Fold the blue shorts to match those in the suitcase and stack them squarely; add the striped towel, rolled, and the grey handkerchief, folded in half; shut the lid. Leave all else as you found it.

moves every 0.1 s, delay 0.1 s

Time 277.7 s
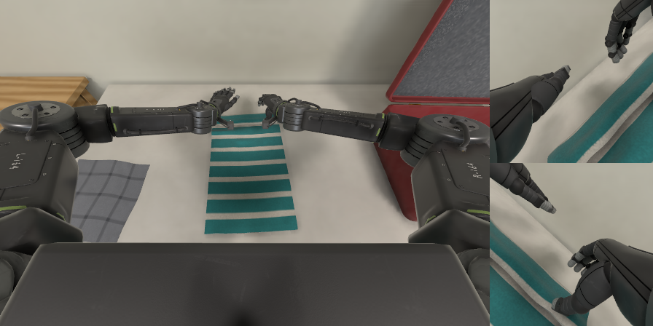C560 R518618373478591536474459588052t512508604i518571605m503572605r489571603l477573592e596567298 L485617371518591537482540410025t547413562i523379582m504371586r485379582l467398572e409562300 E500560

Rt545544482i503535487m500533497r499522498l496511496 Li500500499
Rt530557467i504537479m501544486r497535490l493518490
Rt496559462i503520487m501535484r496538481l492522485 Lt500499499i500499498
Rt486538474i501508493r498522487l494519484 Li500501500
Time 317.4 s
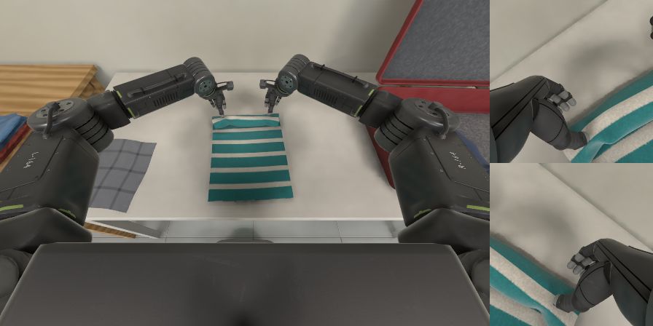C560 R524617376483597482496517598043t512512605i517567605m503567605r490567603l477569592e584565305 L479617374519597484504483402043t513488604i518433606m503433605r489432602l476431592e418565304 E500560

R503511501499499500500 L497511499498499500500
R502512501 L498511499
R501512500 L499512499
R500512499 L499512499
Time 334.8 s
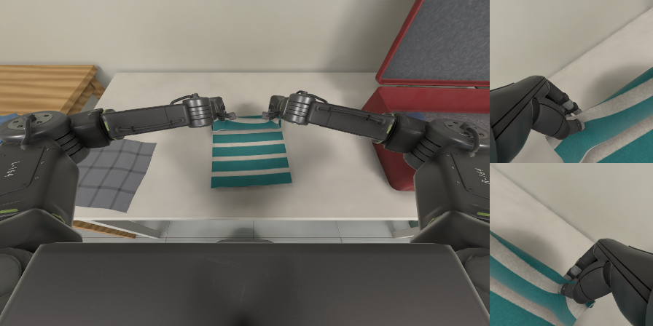C560 R524615365482596523495476597004t513527605i514544606m502543606r489539603l476540591e599569295 L481615363516596525505524403004t513472605i518454607m503457607r490460603l477460592e406567297 E500560

R501506477519500501500 L501506477519500501500e495517490
R501507477519500501500 L501507477518500501500
R501509478519500501500e506521483 L501509478518500500500
R501510480518500501500 L501510480518500500500
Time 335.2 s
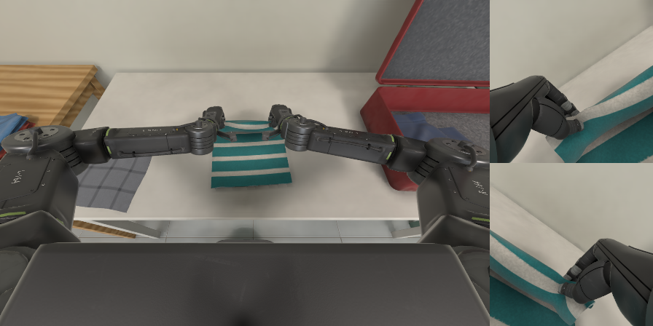C560 R524616358481589543496456590004t513528605i514544606m502543606r489539603l476540591e603576289 L481616356515588544504544410004t512471605i515454606m503456607r490460603l477460592e404572294 E500560

R500512483517500501500 L501512483517500500500
R500513486515500501500 L501513486516500501500
R501512489512500500500 L500512489513500501500e503524488
R500509491509500500500 L500510491509500500500e502521488
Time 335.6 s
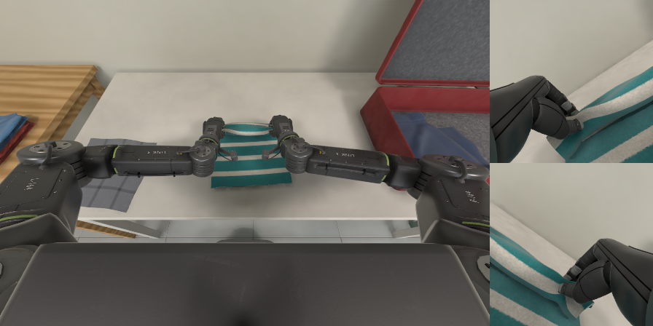C560 R524619353480579559496440580003t513528605i514544606m502543606r489539603l476540591e604582284 L482619351515579560504560420004t512471605i515453606m503456607r490460603l477460592e404579290 E500560

R500506494506500500500 L500506494506500500500i502516494e501515491
hold
Lr500502499
Lt501478492m501511495
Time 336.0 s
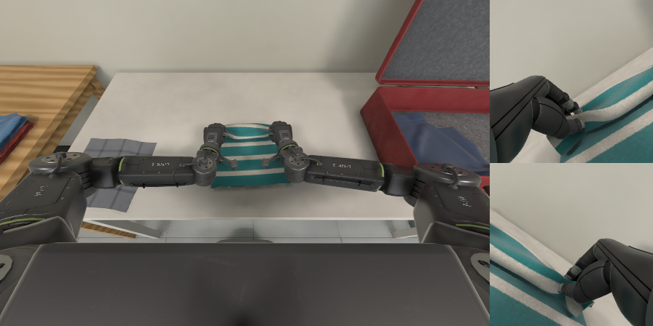C560 R524621352480574565496433575003t514528605i514544606m502543606r489539603l476540591e604585282 L482621350515573566504567426003t514472605i522456606m503456607r490460603l477460592e404584287 E500560

hold
hold
hold
R501497499499500500500t501518493i502487495m501493496l500501501 L498497498498499500500t501478492m503509495r500500499l499499500
R502494498497500500500t500508497i503496498m501503499r499508501l497508502 L496494498496499500500t500490496i495501499m502499498r499492501l498493502e495500496
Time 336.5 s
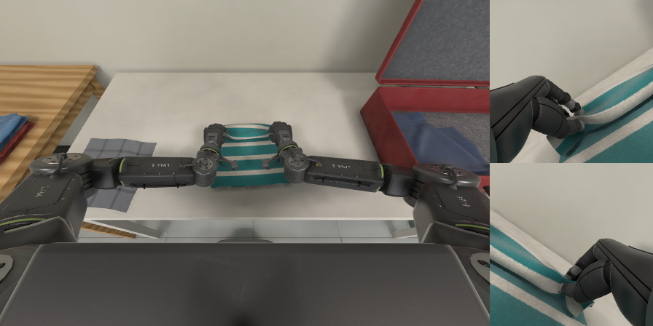C560 R524621352480573565496433574003t514528605i514544606m502543606r489539603l476540591e604586282 L482621350515573567504567426002t513472605i523458605m501457607r489461603l477460592e404585287 E500560

R502489497493500500500t499491500i503513501m501517500r499522501l498522502 L495489497492499500500t500508499i496484501m501484499r499476502l497477502e493499495
R502486497489500500500t499481500i502525500m501525499r500530500l500527500 L496485496489499500500t500519499i496473500m501477499r500473500l500472500
R501483497485500500500t498480500i502521499m501521499r501519499 L498484496485500500500t500521500i498476499m502481499r501483499
R500483497483500499500t500488500i501514499r502509498l502510499 L499484497483500500500t500513500m502487499r501492498l502491498
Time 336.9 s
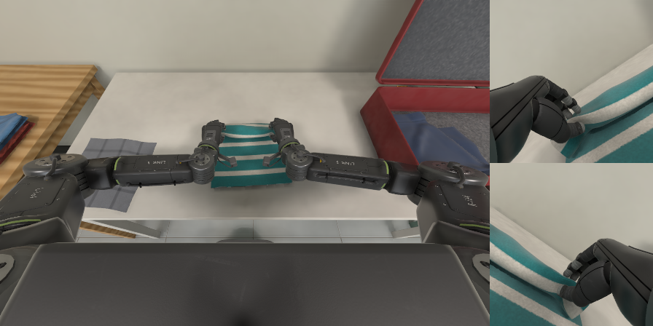C560 R525619351480577560497438578025t513520605i516556607m503559606r488559604l474560594e605583283 L481619349514578561504561421023t513479605i519444606m502443607r488440604l474440594e403584286 E500560

R500485500481500499500t500496500i501505499r501504499l502506499e502475513 L500485500481500499500i499496499m501494499r501495499l502495499
R500487504480499499500m500501500 L500487504481500499500l501497499
R500488509480499499500 L500488509481500499500t500499500e501475514
R500490512480500499500 L500490512480500499500t500499500e504475516
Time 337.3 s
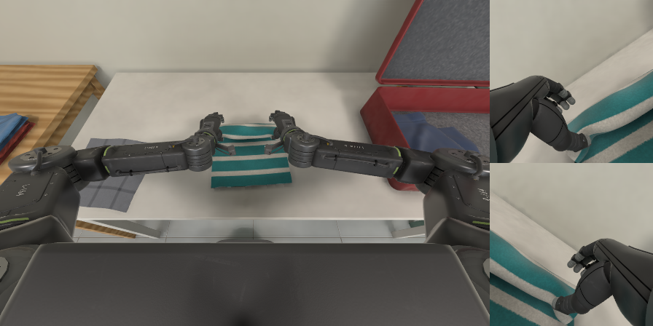C560 R525615351481588544496455589049t513509605i518570605m504570605r490570602l477572592e606576286 L480615348515588545505545411049t513492604i518430605m504430606r490430602l477429592e402579288 E500560

R500491514481500499500 L500491514480500499500e505476516
R499493515481500499500 L500493515480500499500
R499495515480500500500 L500495515481500499500
R499496515480500500500 L500496515481500499500
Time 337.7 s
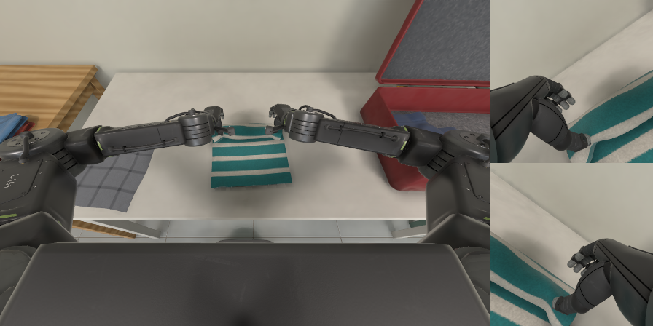C560 R525613354482595524496475597049t513509605i518570605m504570605r490570602l477572592e604569291 L480613352515596525506524403048t513491604i517430605m504430605r490430602l477428592e403571293 E500560

R499497515480500500500 L500497515481500499500
R500498515481500499500 L500499515481500499500
R500500514482500499500 L500500514482500498500
R500501513484500499500 L500500513484500499500
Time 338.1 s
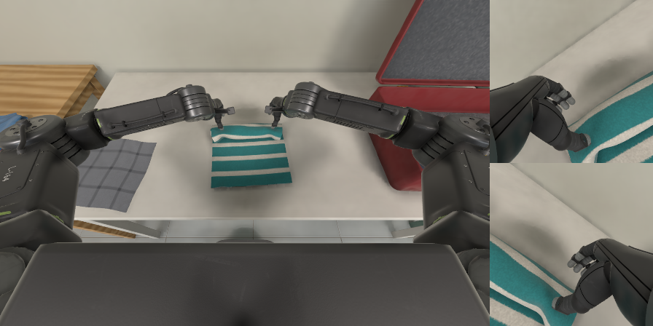C560 R525612359482598502496497600049t513509605i518570605m504570605r490570602l477572592e600565296 L480612357517599504506503400048t513491604i517430605m504430605r490430602l477428592e406568297 E500560

R499501510487500500500e485492512 L500501510487500499500
R499500507491500500500 L500500507490500499500
L500500504
R500499501498500500500
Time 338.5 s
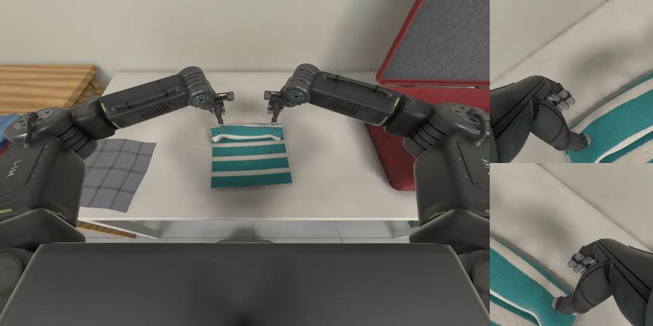C560 R525613362483598486496513599049t513509605i518570605m504570605r490570602l477572592e595562300 L480613360518598487506486401048t513491604i517430605m504430605r490430602l477428592e410566300 E500560

hold
hold
hold
R501502500499500500500m500499500 L498502499m500501500
R503504500 L497504500499500500500
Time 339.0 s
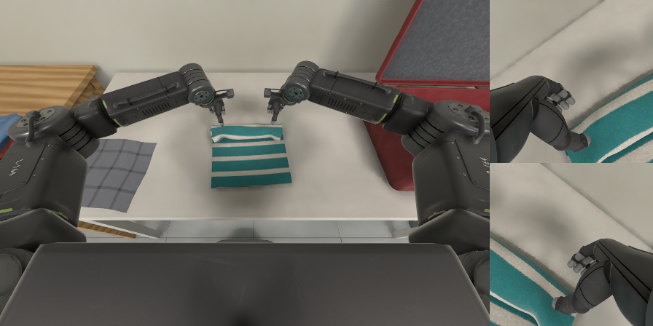C560 R525613363483597484495515599049t513509605i518570605m504570605r490570602l477572592e595562300 L480613360518597485506484401048t513491604i517430605m504430605r490430602l477428592e410566300 E500560

R504508501498500500500 L495507500498501500500
R506510502498500499500 L493510500
R506512502497500499500 L493512500498501500500
R505513501497500499500 L494513500498500500500
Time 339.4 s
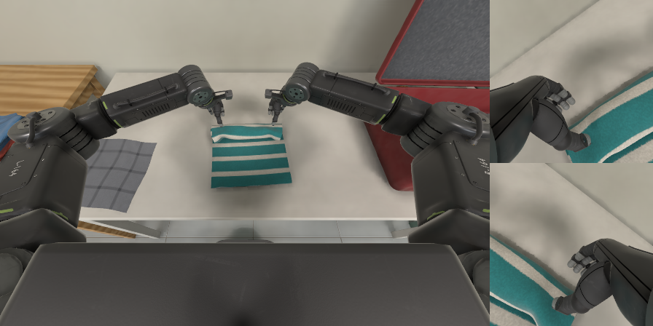C560 R526615363483597482495517598049t512509605i518570605m504570605r490570602l477572592e594563300 L479615361518597484505482402048t513491604i517430605m504430605r490430602l477428592e410567300 E500560

R504513500497500500500 L496513500497500500500
R502513500497499500500 L497513500
R501513500 L498513500498500500500
R500513500 L499513499e503503501
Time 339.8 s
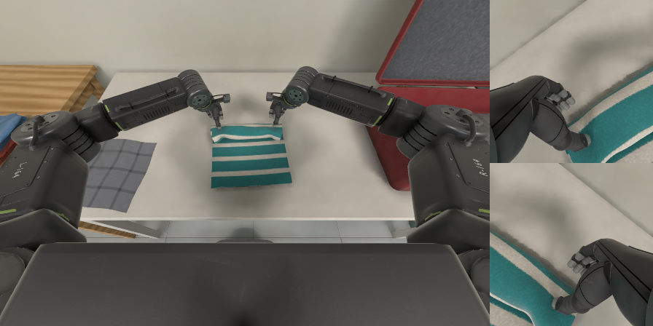C560 R528619363484596479495521598049t512509605i518570605m504570605r490570602l477572592e594565300 L477619361518596481505480402048t513491604i517430605m504430605r490430602l477428592e410568299 E500560

R500513499 L499513499
R500512499 L500511499
R500509499 L500509499
R500507499t500501500 L500507499
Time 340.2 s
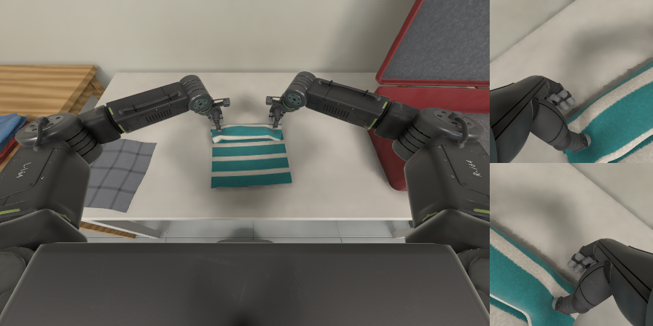C560 R528624364484596478495522597049t512508605i518570605m504570605r490570602l477572592e593566300 L477624361518596480505479402048t513491604i517430605m504430605r490430602l477428592e411569299 E500560

hold
hold
hold
Rt501502500 Lt499499500
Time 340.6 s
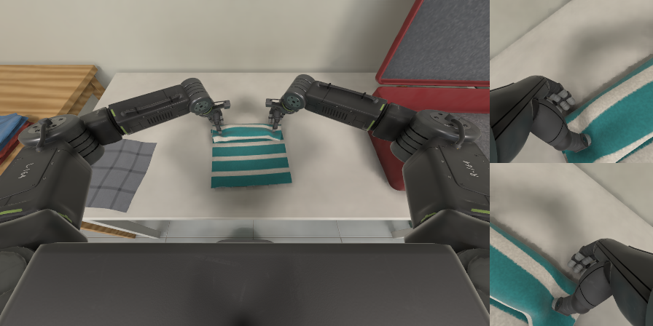C560 R528625364484596477495522597050t513508604i518570605m504570605r490570602l477572592e592567301 L477625361518596480505478402048t513491604i517430605m504430605r490430602l477428592e411570299 E500560

Rt501503500
R500501499
Rt500504500i500497500m500497500r500497500l500498500 Lt499497500i500503500m500503500r500503500l500503500
R500502499500501500500t500505500i500495500m500495500r500495500l500496500 L500501499t499495500i500505500m500505500r500505500l500505500
R500502498499501500500i500495500m500495500r500495500 L500502499499500500500i500505500m500505500r500505500l500505500
R500502498498501500500t500505500i500495500m500495500r500495500l500497500 L500502498498500500500t500495500i500505500m500505500r500505500l500505500
R500502497497501500500t500505500i500495500m500495500r500495500l500497500 L500501498496500500500i500505500m500505500r500505500l500505500
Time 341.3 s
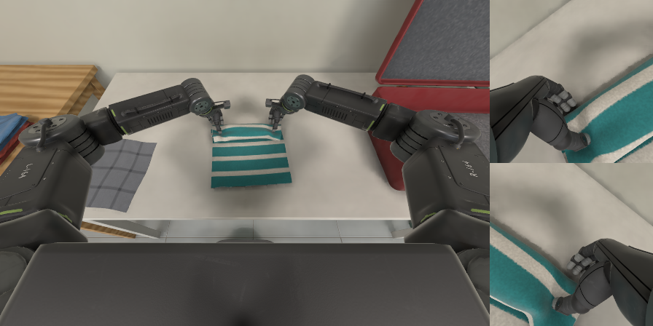C560 R528625364484596477495522597044t512509604i518566605m504565605r490566602l477568592e592567301 L477625361518596479505478403042t513490604i517435605m504435606r490434602l477433592e411570299 E500560

R500502497496501500500t500505500i500495500m500495500r500495500l500497500 L500501498496500500500t500495500i500504500m500506500r500505500l500505500
R500501497495500500500t501505500i500495500m500495500r500495500l500497500 L500501498495501500500i500504500m500506500r500505500l500505500
R500501497494500500500t501505500i500495500m500495500r500495500l500497500 L500501497494500500500t499495500i500504500m500506500r500506500l500505500
R500501497494500500500t500505500i500495500m500495500r500495500l500497500 L500501497494500500500t499495500i500504500m500506500r500506500l500505500
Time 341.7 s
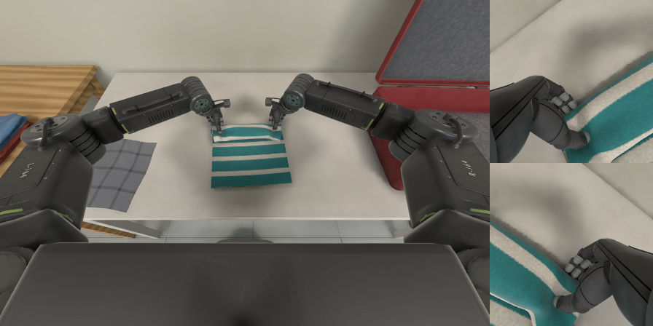C560 R528626363484595473496527596035t512512604i518559605m504559605r490560602l477565592e592567301 L477626360519595475504474404034t513488605i517440605m504442606r490440602l477439592e412570300 E500560

R500501497493500499500t500505500i500495500m500494500r500495500l500496500 L500501497493500500500t499494500i500504500m500506500r500506500l500505500
R500501497491500499500t500505500i500495500m500494500r500495500l500496500 L500501498491500500500t499494500i500504501m500506500r500506500l500505500
R500501498489500499500t500505500i500495500m500494500r500495500l500496500 L500501498489500500500t500494500i500504500m500506499r500506500l500505500e510493507
R500501497488500500500t500506500i500495500m500494500r500494500l500495500 L501501497488500500500t500493500i500506500m500507499r500506500l500505500e511489509
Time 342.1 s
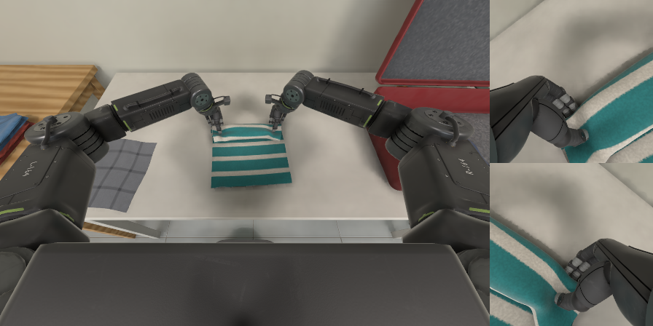C560 R528626362484592465496534594026t512515604i518554605m504552606r490553602l477560592e590567302 L477626360519593467504466406025t513484605i517445606m504448606r490448603l477446592e413570301 E500560

R500501497490500500500t500506500i500494500m500494500r500494500l500495500 L500500497490500500500t500497499i500507499m500507499r500506499l500505500
R500500496492500500500t500502500i500494500m500493499r500494500l500494500 L500499497492500500500m500507499r500506499l500505500e508489507
Ri500493500m500493499r500494500l500494500 Li500506499m500507499r500506500l501505500
Ri500492499m500493499r500494500l500494500 Li500505500m500506500r500505500l501505500e504492504
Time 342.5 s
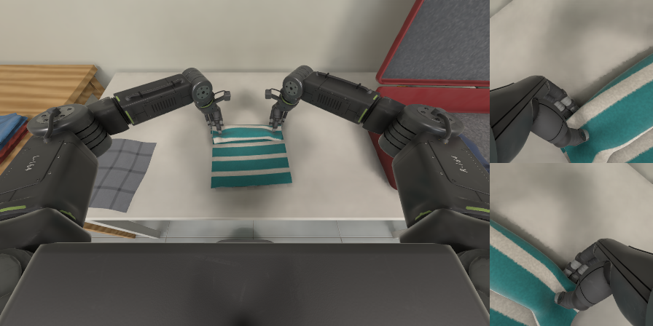C560 R528625361484588455496545589021t512515605i518549606m504547606r490546603l476554592e587567304 L477626358519588457504455411020t513485605i517450605m504454606r490455602l476452592e416566303 E500560

Ri500491498m500493499r500494499l500494500 Li500505500m500506500r500505500l500505500
Rt501510499i499494498m500497498l501492500 Li500506500m500506499l500505500
Rt501519497i499492497m500495497l501492499 Li500507499
Rt502526495i499490496m500494496 Li500506498
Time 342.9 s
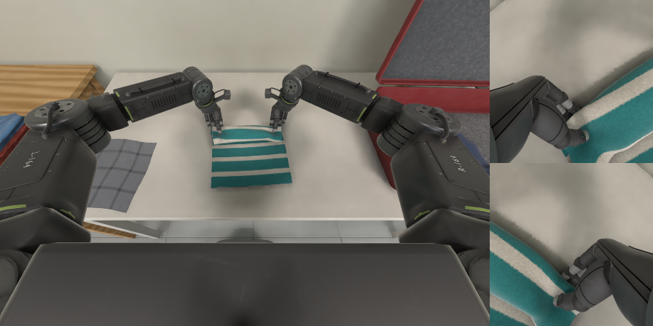C560 R528626361484587453496547588018t513512605i518542605m503542607r489540602l476546592e586567304 L477626358519587455504453412016t513486605i518455606m504459606r489461603l476458592e417564304 E500560

Rt501525494i499491496m501493497 Lt500489499i500503499
Rt501524493i498492496m501493497l500499500 Lt500482497i499505498m500505497
R501500499m501492497 Lt501474495i499508497m500506497
Rt501524493i497492496 Lt501474494i499509496
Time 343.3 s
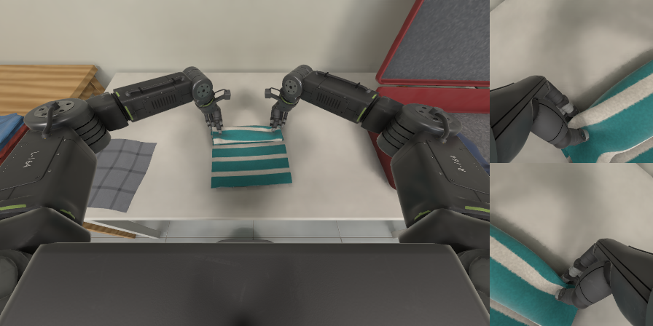C560 R528625361484587453496547588007t514519605i519537604m504541606r489539602l477540591e586567304 L477625358519587455504453412011t513484605i518460605m503461606r490461602l477460592e417564304 E500560

Ri496494497 Li499509496
Rt501525493 Lt501475493i498510495
R500500500
R500499502 L500499502i498511495
